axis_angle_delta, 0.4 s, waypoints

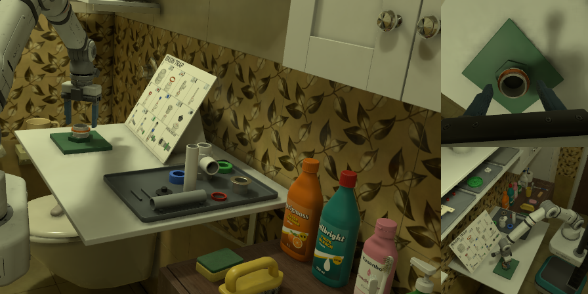R 341 562 74, 0 0 -100, 87 -50 0, 73. Base. Camera 159 -966 525, 38 87 -31, 93 -37 9

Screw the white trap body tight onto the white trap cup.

position: 3.9 -4.3 4.8; rotation: 0.00 0.00 1.00 15.7; gripper: 5.7
base: 0.0 0.0 0.0
